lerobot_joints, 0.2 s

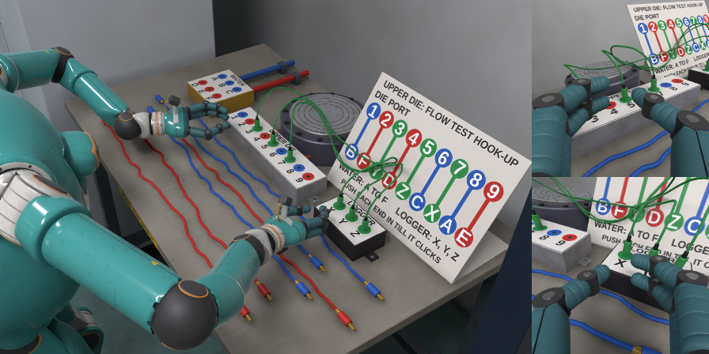R joints 51 84 -71 116 143 28 23, 559 -291 952, 91 33 -26, 38 -91 15, 21, tips 0 -20 145, 12 19 146, -12 19 146. L joints 57 55 -72 122 145 55 0, 535 70 995, 91 -41 -1, -41 -90 -17, 23, tips 0 20 145, 12 -19 147, -12 -19 147. Torso joints 477. Base. Camera -18 -1030 1830, 40 65 -64, 85 -53 0
{"right_j1.pos": 51.2, "right_j2.pos": 84.4, "right_j3.pos": -70.5, "right_j4.pos": 115.6, "right_j5.pos": 143.0, "right_j6.pos": 28.4, "right_j7.pos": 22.8, "right_grip.pos": 17, "right_thumb_x.pos": 0.0, "right_thumb_y.pos": -19.7, "right_thumb_z.pos": 145.1, "right_index_x.pos": 11.5, "right_index_y.pos": 18.8, "right_index_z.pos": 146.3, "right_middle_x.pos": -11.5, "right_middle_y.pos": 18.8, "right_middle_z.pos": 146.1, "left_j1.pos": 56.6, "left_j2.pos": 54.9, "left_j3.pos": -72.1, "left_j4.pos": 122.3, "left_j5.pos": 144.8, "left_j6.pos": 55.4, "left_j7.pos": -0.3, "left_grip.pos": 18, "left_thumb_x.pos": 0.0, "left_thumb_y.pos": 20.5, "left_thumb_z.pos": 145.4, "left_index_x.pos": 11.5, "left_index_y.pos": -19.2, "left_index_z.pos": 146.5, "left_middle_x.pos": -11.5, "left_middle_y.pos": -19.4, "left_middle_z.pos": 146.6, "t1.pos": 477.1, "forward.pos": 0.0, "left.pos": 0.0, "turn_left.pos": 0.0}

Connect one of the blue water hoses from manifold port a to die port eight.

{"right_j1.pos": 54.8, "right_j2.pos": 91.5, "right_j3.pos": -71.3, "right_j4.pos": 114.0, "right_j5.pos": 142.6, "right_j6.pos": 8.9, "right_j7.pos": 22.9, "right_grip.pos": 17, "right_thumb_x.pos": 0.0, "right_thumb_y.pos": -20.0, "right_thumb_z.pos": 145.2, "right_index_x.pos": 11.5, "right_index_y.pos": 18.9, "right_index_z.pos": 146.2, "right_middle_x.pos": -11.5, "right_middle_y.pos": 18.9, "right_middle_z.pos": 146.0, "left_j1.pos": 56.7, "left_j2.pos": 71.2, "left_j3.pos": -71.6, "left_j4.pos": 124.3, "left_j5.pos": 143.5, "left_j6.pos": 33.5, "left_j7.pos": 5.5, "left_grip.pos": 18, "left_thumb_x.pos": 0.0, "left_thumb_y.pos": 21.2, "left_thumb_z.pos": 145.8, "left_index_x.pos": 11.5, "left_index_y.pos": -19.0, "left_index_z.pos": 146.4, "left_middle_x.pos": -11.5, "left_middle_y.pos": -19.6, "left_middle_z.pos": 146.9, "t1.pos": 477.1, "forward.pos": -0.1, "left.pos": 0.0, "turn_left.pos": 0.0}
